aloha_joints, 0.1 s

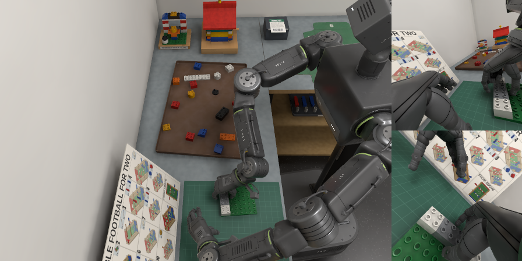R joints 80 -7 -109 79 45 -78 105, 501 134 25, 0 0 -100, 99 -10 0, 29, tips 12 11 104, 12 67 105, 6 37 62, -8 33 55, -18 33 49. L joints 89 35 -140 47 -162 -69 -85, 577 229 65, -28 -51 -81, -56 78 -30, 81, tips 13 10 103, 18 -89 104, 3 -90 105, -11 -90 102, -24 -88 86. Torso joints 680. Base. Camera 626 634 1093, -5 -61 -79, -99 14 -5
[1.549, 0.618, -2.438, 0.826, -2.819, -1.202, -1.490, 1.00, 0.013, 0.010, 0.103, 0.018, -0.089, 0.104, 0.003, -0.090, 0.105, -0.011, -0.090, 0.102, -0.024, -0.088, 0.086, 1.403, -0.126, -1.894, 1.381, 0.791, -1.364, 1.838, 0.36, 0.012, 0.011, 0.104, 0.012, 0.067, 0.105, 0.006, 0.037, 0.062, -0.008, 0.033, 0.055, -0.018, 0.033, 0.049, 0.680, 0.000, 0.000, 0.000]

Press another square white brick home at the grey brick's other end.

[1.553, 0.619, -2.439, 0.831, -2.820, -1.199, -1.488, 1.00, 0.013, 0.010, 0.103, 0.018, -0.089, 0.104, 0.003, -0.090, 0.105, -0.011, -0.090, 0.102, -0.024, -0.088, 0.086, 1.388, -0.045, -1.858, 1.477, 0.748, -1.399, 1.827, 0.35, 0.012, 0.011, 0.104, 0.013, 0.067, 0.105, 0.006, 0.037, 0.062, -0.008, 0.033, 0.055, -0.018, 0.032, 0.050, 0.679, 0.000, 0.000, 0.000]
